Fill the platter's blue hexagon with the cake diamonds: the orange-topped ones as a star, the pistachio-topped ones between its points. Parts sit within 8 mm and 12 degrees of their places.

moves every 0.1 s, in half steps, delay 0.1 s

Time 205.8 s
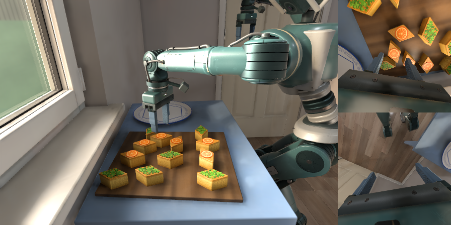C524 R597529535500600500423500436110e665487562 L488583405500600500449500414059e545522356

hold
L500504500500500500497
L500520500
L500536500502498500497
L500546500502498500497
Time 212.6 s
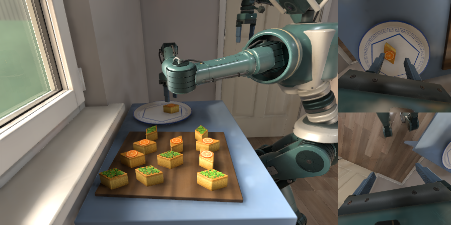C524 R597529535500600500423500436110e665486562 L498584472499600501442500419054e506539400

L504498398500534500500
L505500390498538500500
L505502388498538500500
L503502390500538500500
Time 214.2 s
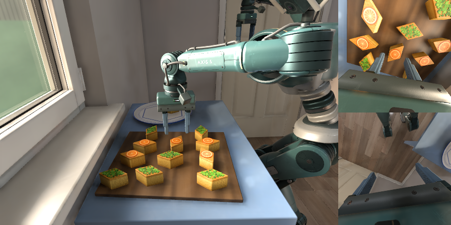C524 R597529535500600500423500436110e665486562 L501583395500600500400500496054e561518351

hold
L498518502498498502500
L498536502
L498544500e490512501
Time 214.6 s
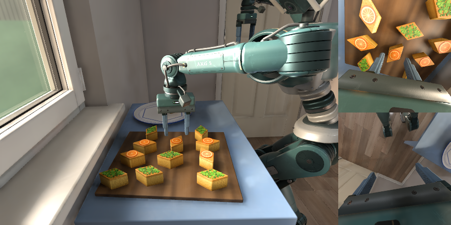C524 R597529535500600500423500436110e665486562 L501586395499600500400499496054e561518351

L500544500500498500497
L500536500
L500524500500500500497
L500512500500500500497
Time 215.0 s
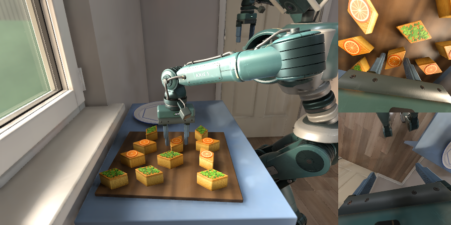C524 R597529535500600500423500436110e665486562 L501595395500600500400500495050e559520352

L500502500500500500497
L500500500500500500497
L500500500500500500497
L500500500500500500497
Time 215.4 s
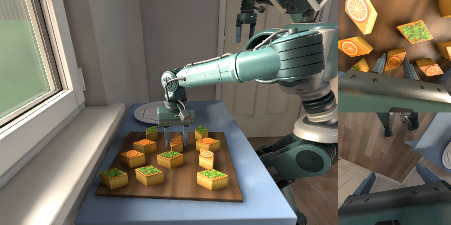C524 R597529535500600500423500436110e665486562 L501596395500600500400500495044e558520352

L500500500500500500497
L500500500500500500497
L500500500500500500497
hold
hold
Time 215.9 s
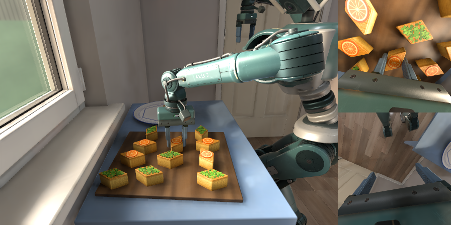C524 R597529535500600500423500436110e665486562 L501596395500600500400500495039e558520352

L500500500500500500497
L500496500
L500474500
L500450500500500500497
L501440506
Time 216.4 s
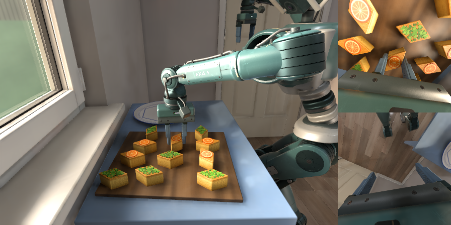C524 R597529535500600500423500436110e665486562 L501592395500600500400500495037e559520352

L500442518
L497456540500502498500
L495474564500502498497e452510513
L492488586500502500500e431518522
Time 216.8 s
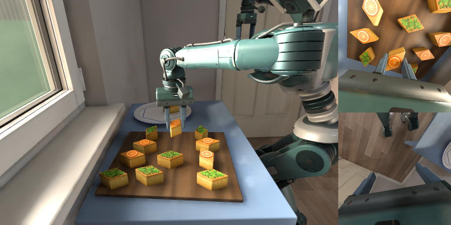C524 R597529535500600500423500436110e665486562 L500581402500600500400500496036e558518352

L490496602
L489500607500502500500
L489502607
L489500609502502500497
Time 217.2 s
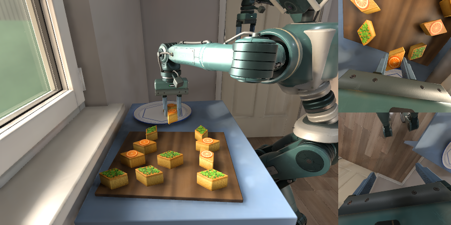C524 R597529535500600500423500436110e665486562 L498580424500600499400500497035e540522359

L491500610
L491500608500502500500
L491500608500504500500
L489500607
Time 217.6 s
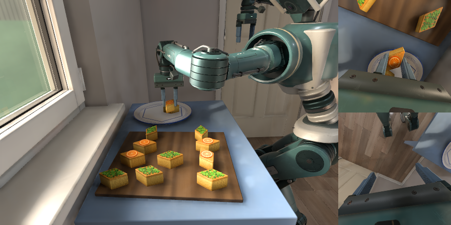C524 R597529535500600500423500436110e665486562 L496580448500600499400500499034e521530374

L489500607
L491500608502502500500
L492502606502504500497e462526600
L491510596e471514595
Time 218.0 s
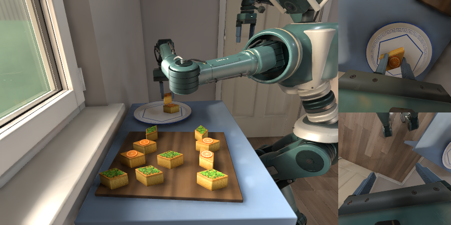C524 R597529535500600500423500436110e665486562 L494580471500600500400500500033e507538396

L492520582500502500500e481512578
L495522560e491518557
L497520540e496510536
L498514518e498504516
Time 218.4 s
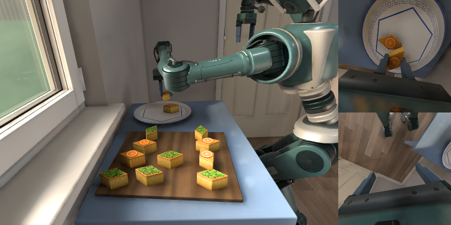C524 R597529535500600500423500436110e665486562 L492584487501600500400501502032e503542414

hold
hold
hold
hold
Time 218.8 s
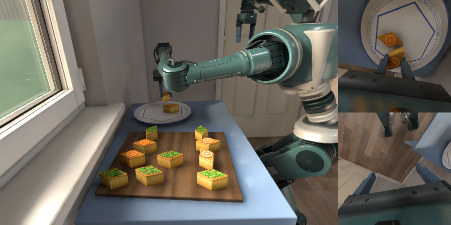C524 R597529535500600500423500436110e665487562 L492585489500600500400500502032e502543416

hold
L500522500
L500544500
L500548500500500502500
L500540500
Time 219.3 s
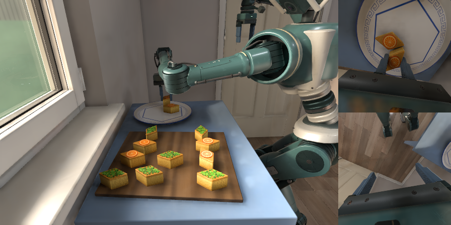C524 R597529535500600500423500436110e665487562 L492591489500600500400500502032e503544415

L502528498
L502518496
L500508496
hold
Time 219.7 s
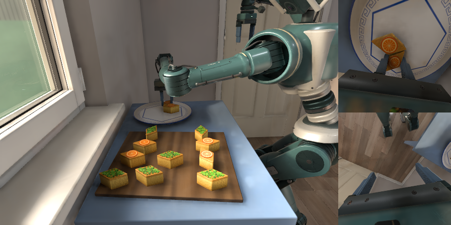C524 R597529535500600500423500436110e665487562 L492597488499600500400499502032e503546414

hold
L500502500500500500514
hold
hold
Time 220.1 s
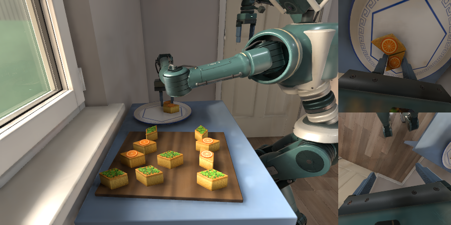C524 R597529535500600500423500436110e665487562 L492597488499600500400499502043e503546414

L500500500
L500496500
L500472500500500498500
L500446498
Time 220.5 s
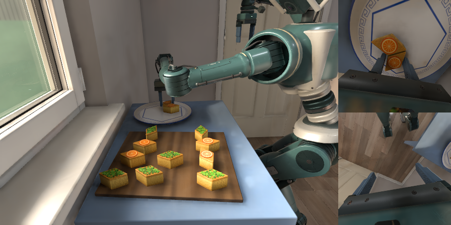C524 R597529535500600500423500436110e665487562 L492596488500600500400500502046e503546414

L501442492
L504450482500502500508
L510466463
L515482439500504500500
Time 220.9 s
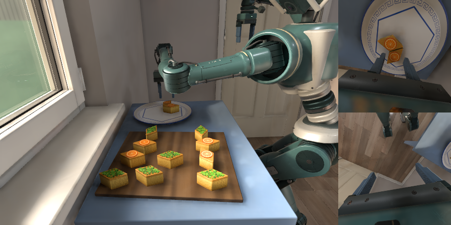C524 R597529535500600500423500436110e665487562 L493585485500600500400500503054e503543413

L520494418500504500500
L524498402500506500500
L526500396498506498500
L526500396498506498500
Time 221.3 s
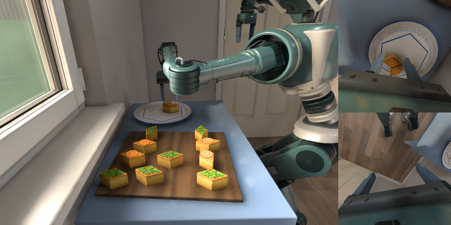C524 R597529535500600500423500436110e665487562 L498583466500600500400500506054e508539395

L526500396500506500500
L526500396500506500500
L526500396e583454413
L526500394498506500500
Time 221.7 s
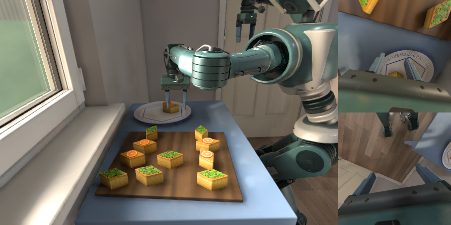C524 R597529535500600500423500436110e665487562 L504583443500600500401500510054e521529373

L524500394500506500500
L524502394500506500500
L526500396498506500500
L526500396498506500500e614480459
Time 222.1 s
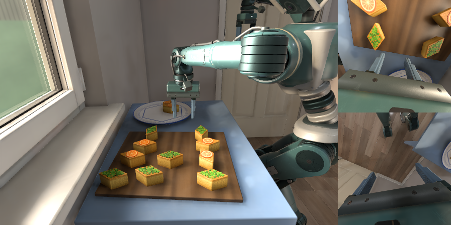C524 R597529535500600500423500436110e665486562 L510583420500600501401500515054e544519357

L526500394
L524500396500504500500
L521498408498506500500
L519498422498506500500e573504494
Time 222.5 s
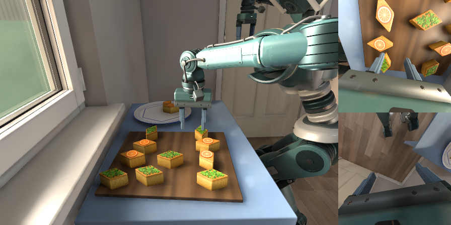C524 R597529535500600500423500436110e665486562 L515583398500600501402500518054e570515350

L516500431e564560487
L512500453500502500500e538628486
L505502478e509622495
L501500494e498558500
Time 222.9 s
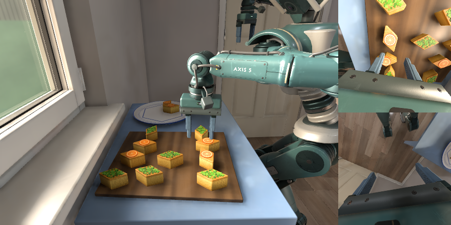C524 R597529535500600500423500436110e665487562 L519583385500600501402499521054e584529348

Le494514501
hold
hold
hold
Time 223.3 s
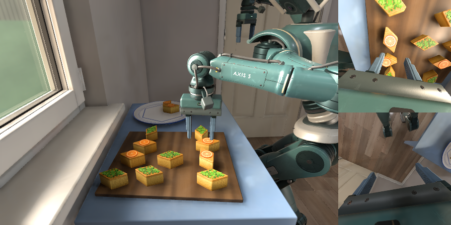C524 R597529535500600500423500436110e665487562 L519583385500600500402500521054e583537348

hold
L498500504 B500500502
L493500509500502500500 B500500505
L490500515500504500500 B500500509
L487500521500506500500 B500500513
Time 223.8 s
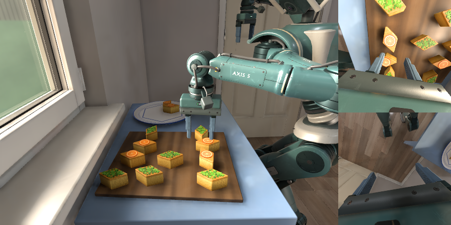C524 R596529535500600500424500435110e664487562 L518583385500600500402500521054e583536348

L486500526500506500500 B500500516
L484500530500508500500 B500500518
L481500531500508500500e462502500 B500500519
L480500533500508500500e459504501 B500500521
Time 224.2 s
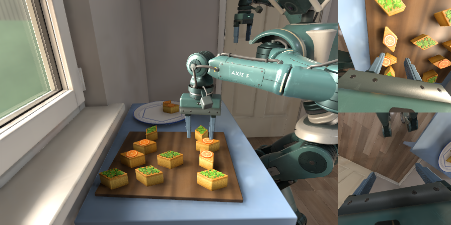C524 R592529533500600500427500431110e659487563 L518583385500600500402500521054e581535345

L482500533500508500500e461502501 B500500521
L483502531500508500500 B500500520
L483500529500508500500 B500500519
L483498527500508500500 B500500517
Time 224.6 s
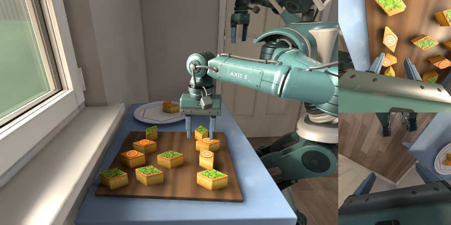C524 R587530530500600500432500427110e652486565 L518583385500600500402500521054e579536342

L486500523500506500500 B500500514
L489500518500504500500 B500500511
L495500511 B500500508
L496500505
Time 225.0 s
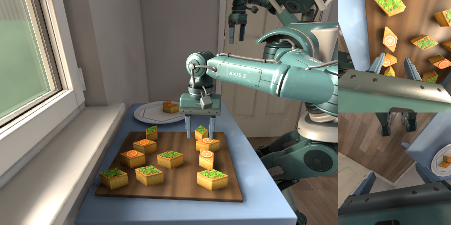C524 R584529528500600500435500424110e647486566 L518583385500600500402500521054e578535340

L499500502
hold
hold
L506500479
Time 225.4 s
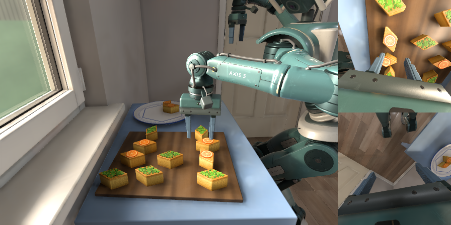C524 R584529528500600500435500424110e646486566 L518583385500600500402500521054e577534340

L512500458500502500500
L515498450500504500500
L512498453
L508500471
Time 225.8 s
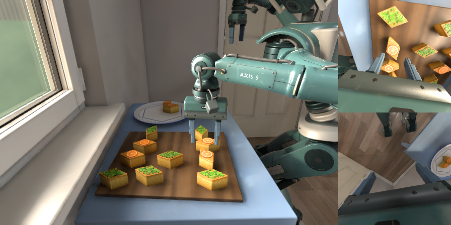C524 R584529528500600500435500424110e646486566 L521583377500600500403500523054e584534340

hold
hold
hold
L500520500e504510499
L500540500499500502500
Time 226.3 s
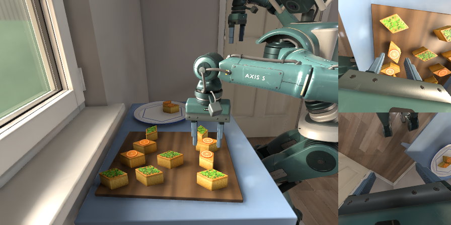C524 R584529528500600500435500424110e646486566 L522583375500600500403500523054e587534340

L499548502
L499546502500500500497
L500536500
L500524500500500500497
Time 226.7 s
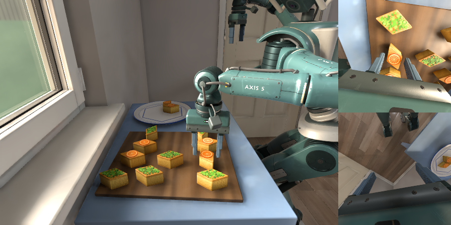C524 R584529528500600500435500424110e646486566 L522592375500600500403500523051e588536340

L500512500
L500502500500500500497
hold
L500500500500500500497
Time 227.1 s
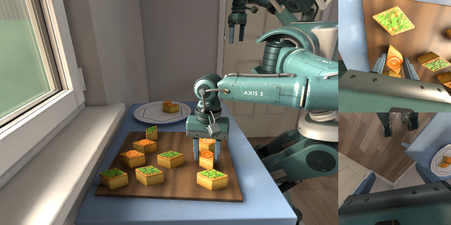C524 R584529528500600500435500424110e646486566 L522596375500600500403500523045e588536340

Le500506500
L500500500500500500497
hold
L500498500500500500497
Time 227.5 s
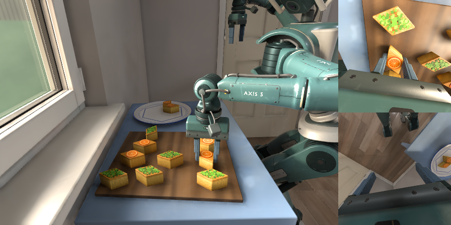C524 R583529528500600500435500424110e646486566 L522596375500600500403500523040e588536340

hold
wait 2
L500500500502500501497
L500496500
L500474500
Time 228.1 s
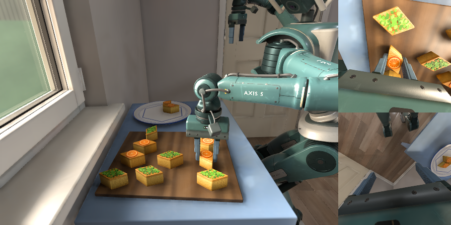C524 R583529528500600500435500424110e646486566 L522596375500600500403500523038e588536340

L499452502
L498442506500500500497e494500500
L496442515
L487456536500498500500
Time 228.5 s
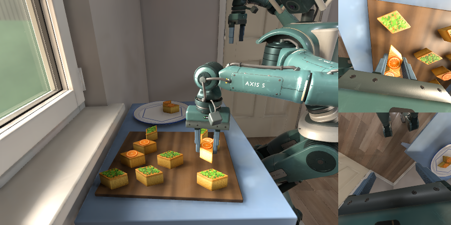C524 R584529528500600500435500424110e646486566 L521587375500600501403500523036e588536340

L483474558500496500500
L476486576500494500497
L472496590500494500500e407496510
L470500595500494500500e396496522
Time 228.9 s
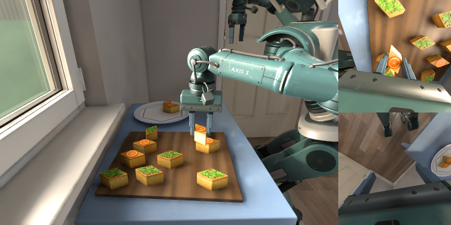C524 R584529528500600500435500424110e646486566 L518580387499600500402499520035e576534340

L469500597501494498500e394496529
L468498597502494501500e395494538
L469500597502494501500
L470500595500494500497
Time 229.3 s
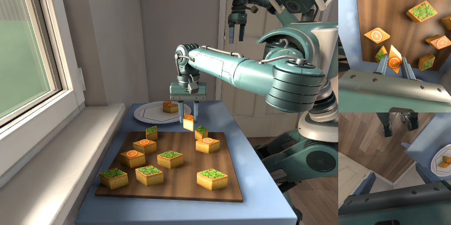C524 R583529528500600500435500424110e646486566 L511580408500600500401500516034e553533346

L470498595500494500500
L470498595502494501500
L469498597502494501500
L470498595502494501500
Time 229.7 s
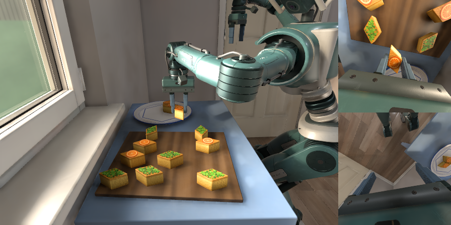C524 R583529528500600500435500424110e646486566 L504580429500600500401500511033e532532360

L470500595500494500500
Re498500499 L468500595500494500500e443494588
L468500595502494501500e452490586
L473508586501494502500
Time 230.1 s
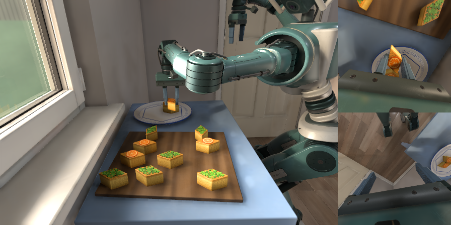C524 R583529528500600500435500424110e646486566 L497580451501600500400501506033e517532379

L478518575
L482522553500496500500
L488520534
L496512515
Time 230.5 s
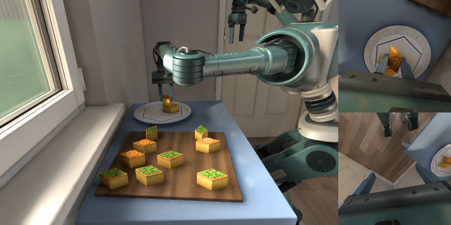C524 R583529528500600500435500424110e646486566 L492583467500600500400500502033e510532394

hold
L500500500502500501500
hold
hold
